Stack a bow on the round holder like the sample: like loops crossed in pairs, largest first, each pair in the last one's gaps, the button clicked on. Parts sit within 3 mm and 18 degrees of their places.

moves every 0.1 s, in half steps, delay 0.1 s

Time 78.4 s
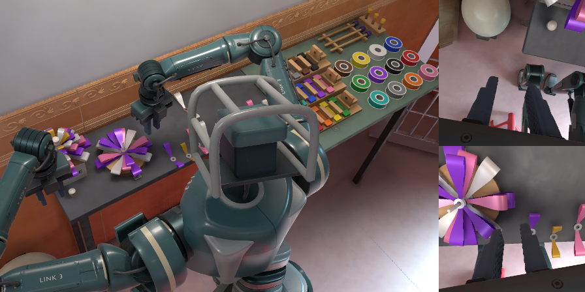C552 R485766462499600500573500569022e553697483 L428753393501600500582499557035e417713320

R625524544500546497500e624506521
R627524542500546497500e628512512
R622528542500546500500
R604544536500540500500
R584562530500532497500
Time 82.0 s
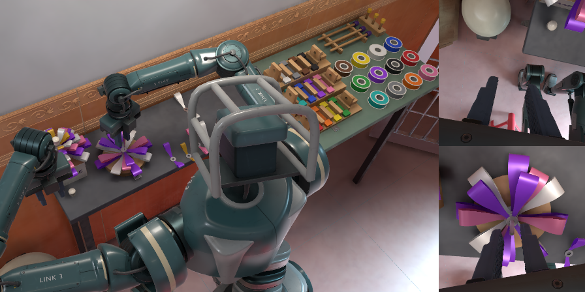C552 R461774454500600500560501580022e532705475 L428753393500600500582500557035e417713320

R500536500e494510498
R500524500
R500518500500500500497
R500510500
R500506500500500500497
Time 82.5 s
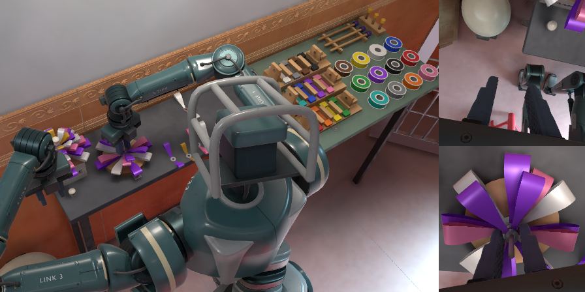C552 R461783454500600500560500580019e531709475 L428753393501600500582500557035e417713320

hold
hold
R502504501501500498497
hold
R500502500500500500496
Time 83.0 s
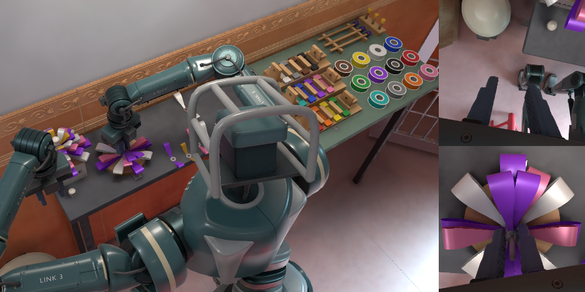C552 R461783453500600500560500580017e531709475 L428753393500600500582500557035e417713320

R500502500500498500508
R500502500500494500500
R500502500500488500500
R500502500500480500500
R500502500498474499500
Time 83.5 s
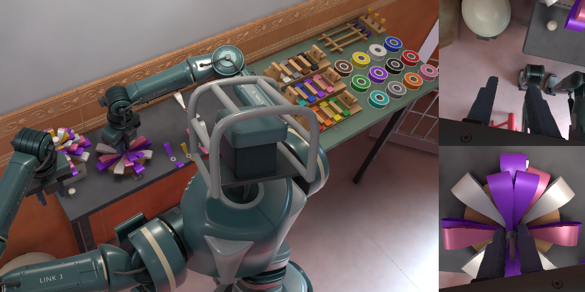C552 R461783453500600500557500582016e531709475 L428753393500600500582500557035e417713320

R500502500498474499500
R500502500500476500500
R500500500500482500500
R500500500500488500500
hold
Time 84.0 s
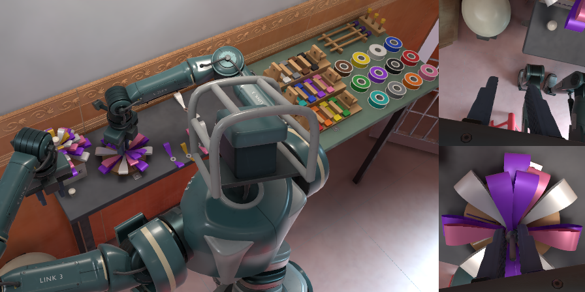C552 R461783453500600500538500592015e531710476 L428753393500600500582500557035e417713320

hold
R500502500500508500500
R500502500500516500500
R500502500500522500500
R500500500500526500500
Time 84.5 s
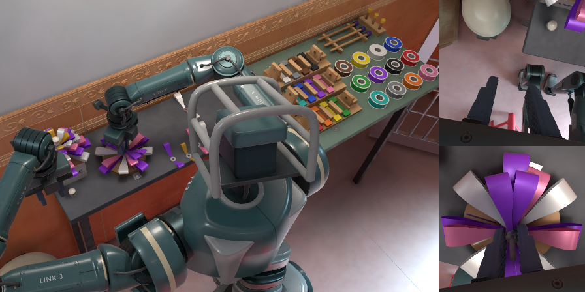C552 R461783453500600500541500591015e531710476 L428753393500600500582500557035e417713320

R502500501500526500500
R502502501500524500500
R500502500500518500500
R500500500500512500500
hold
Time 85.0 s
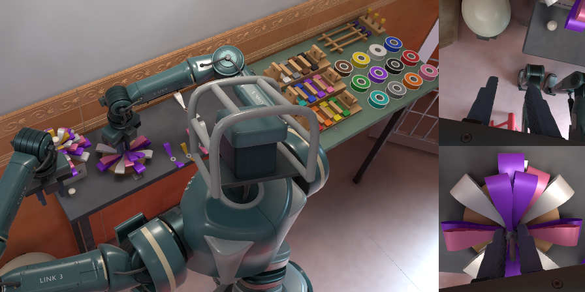C552 R461783454500600500560500580015e531710476 L428753393500600500582500557035e417713320

hold
R500502500500506500500
R500502500500510500500
R500500500500508500500
R500500500500504500510
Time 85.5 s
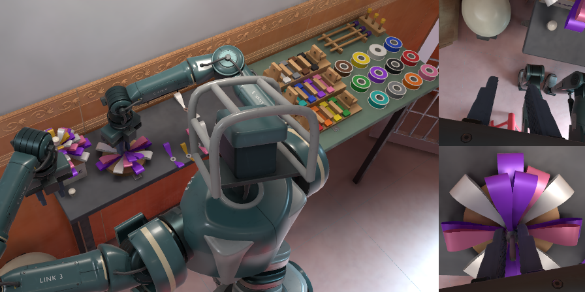C552 R461783454500600500564500576015e531709476 L428753393500600500582500557035e417713320

R500500500500500500505
hold
hold
hold
hold
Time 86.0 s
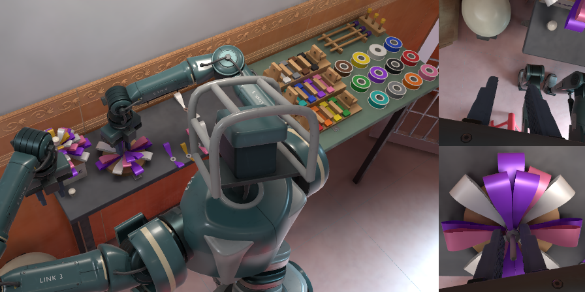C552 R461783454500600500565500576020e531709476 L428753393500600500582500557035e417713320

hold
hold
R503500500498500499497
hold
R502500501500500500497
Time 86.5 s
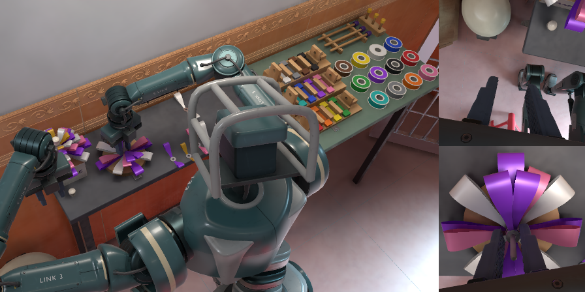C552 R461783454500600500565500576017e531709476 L428753393500600500582500557035e417713320

hold
hold
R500498500500500500496
R500496500500500500509
R500496500
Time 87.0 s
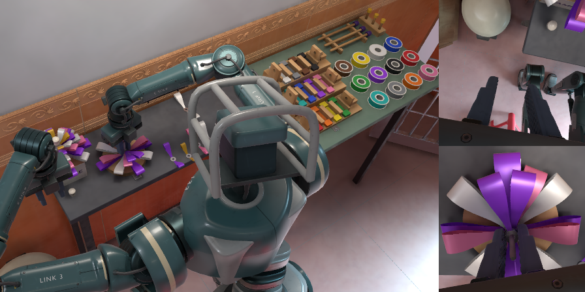C552 R462783454500600500565500576016e531709476 L428754393501600500582500557035e417713320

hold
hold
hold
hold
hold
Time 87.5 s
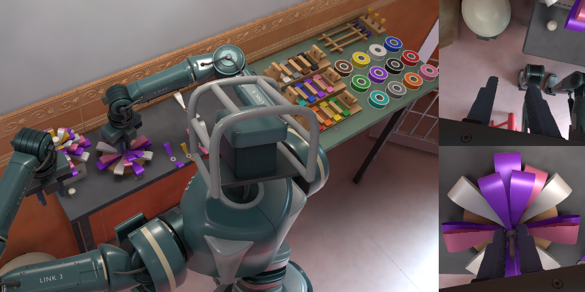C552 R462782454500600500565500576015e531709476 L428753393501600500582500557035e417713320

R500496500
R500490500
R500482500
R500476500
R500472500e503480495
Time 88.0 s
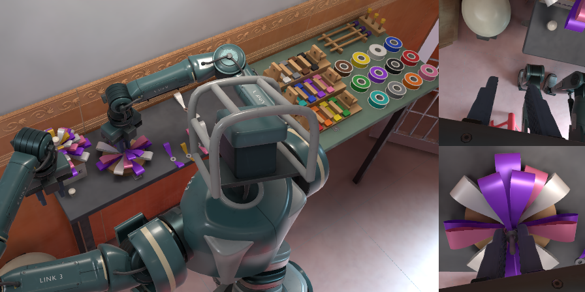C552 R462780454500600500565500576015e532708476 L428753393501600500582500557035e417713320

R500468500
R500468500
R500468500
R500474500
R500480497
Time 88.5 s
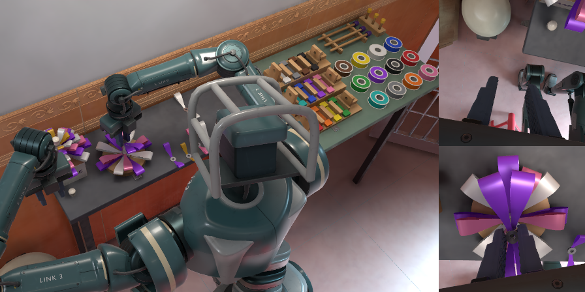C552 R462772454500600500565500576015e533703475 L428754393500600500582500557035e417713320

R500490500
R500496500
hold
hold
R513500516500504500500
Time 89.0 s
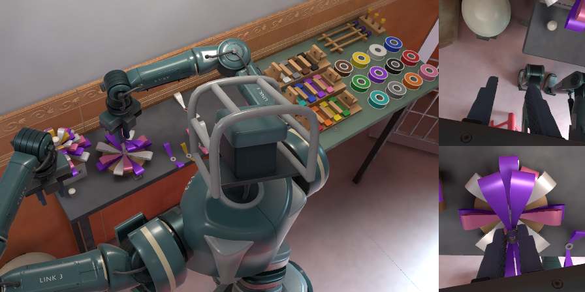C552 R462769454500600500565500576015e533702474 L428754393501600500582500557035e417713320

R528500534500510500500
R544500555500514500500
R557502572500518500500
R571502587498520499500e577496540
R575508592498522499500e582498536
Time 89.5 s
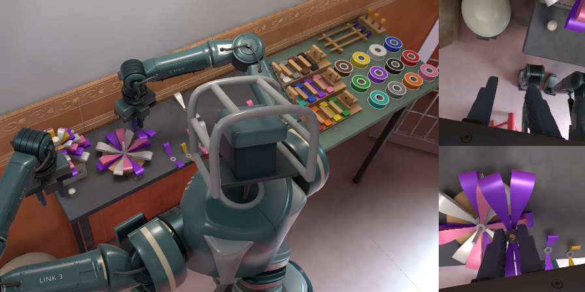C552 R472769467500600500574500567015e543702481 L428754393501600500582499557035e417713320

R566528580500518500500
R553550564501510498500
R538566546501504498500
R526570533
R515566520
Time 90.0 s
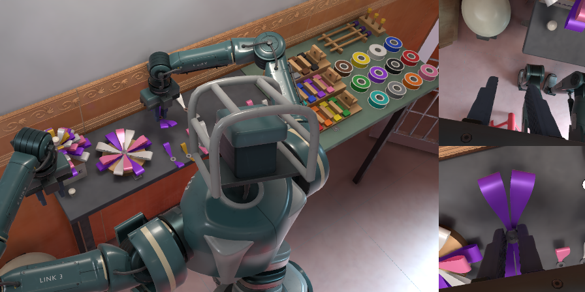C552 R487781485500600500581500559015e559706489 L428754393501600500582499557035e417713320

R506554509
R502540504
R500526500e497506500
R500512500
hold
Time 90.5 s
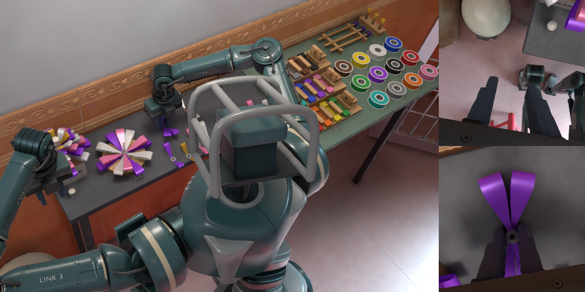C552 R488792487500600500581500559016e559713491 L428753393500600500582500557035e417713320

R500502500
hold
R500502500500500500510
R500502500500500500506
hold
hold
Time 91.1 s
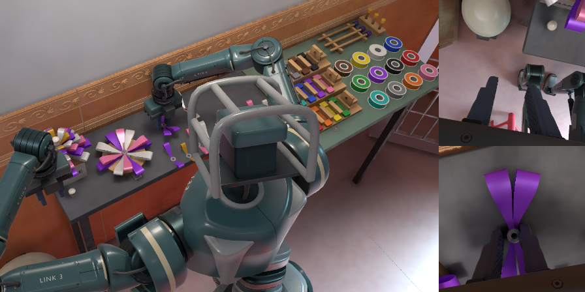C552 R488792487500600500581500559022e559712491 L428753393500600500582500557035e417713320

R500498500
R500478500
R497450498499502502510
R486422492499504502500
R467408484500510500500
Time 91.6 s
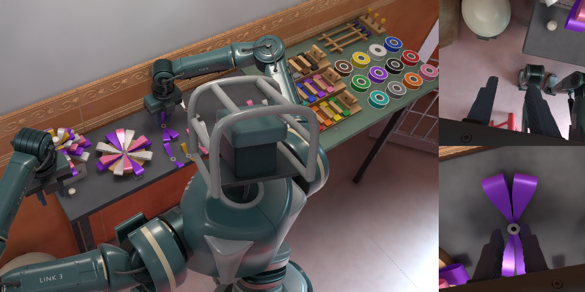C552 R488785486500600500581500558026e560710490 L428753393500600500582500557035e417713320

R430434471501520498500e436468470
R397472455500528500500e399486459
R386494450500532500500
R396500454500532500500
R419500465502524501500
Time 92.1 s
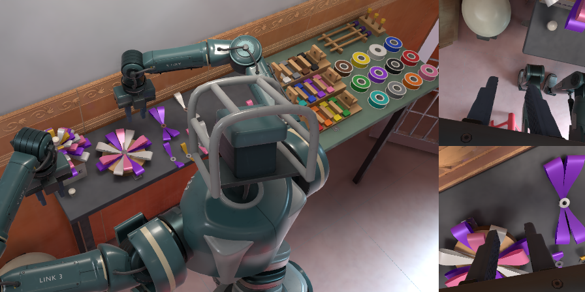C552 R466774477500600500592500539032e542705482 L428753393500600500582500557035e417713320

R446502477502516501500
R474500489
R491500496499502502500
hold
hold
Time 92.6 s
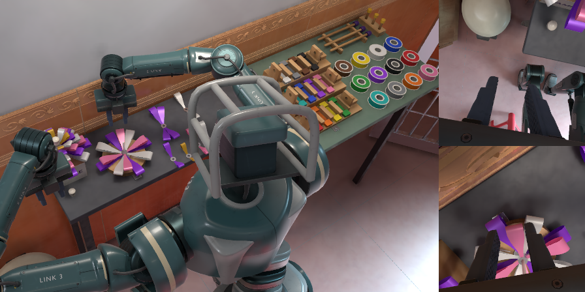C552 R456774472500600500596500529032e530707474 L428753393500600500582500557035e417713320

hold
hold
hold
hold
hold
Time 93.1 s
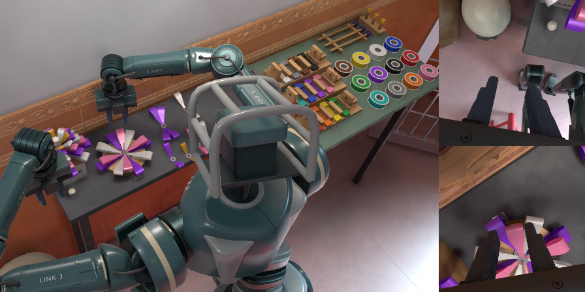C552 R456774472500600500596500529032e530708475 L428754393501600500582500557035e417713320

hold
hold
hold
hold
hold
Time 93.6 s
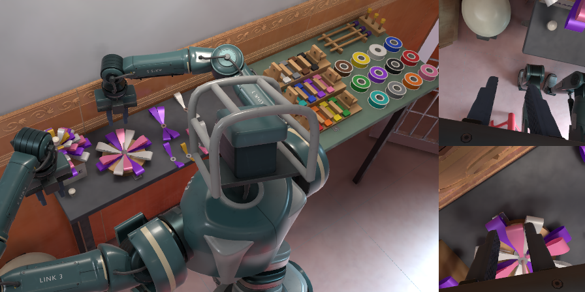C552 R456774472500600500596500529032e530708475 L428753393501600500582500557035e417713320

hold
hold
hold
hold
hold
